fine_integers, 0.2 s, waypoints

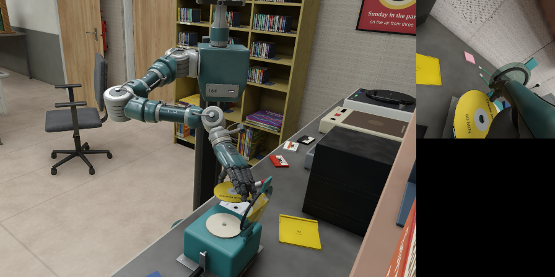R 582 15 155, 25 -2 -97, 83 51 20, 96, tips 16 -23 117, 23 121 117, 4 97 126, -14 121 116, -28 113 96. Camera 1346 -143 662, -91 8 -41, 7 100 5
58163,1527,15490,14391,25246,1538,9600,1622,-2267,11741,2291,12110,11656,417,9652,12610,-1415,12068,11643,-2806,11272,9624

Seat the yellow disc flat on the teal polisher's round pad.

59155,-439,15559,16367,23931,1072,9600,1524,-2042,11828,2280,12105,11655,380,8653,12589,-1428,12061,11648,-2851,11259,9582
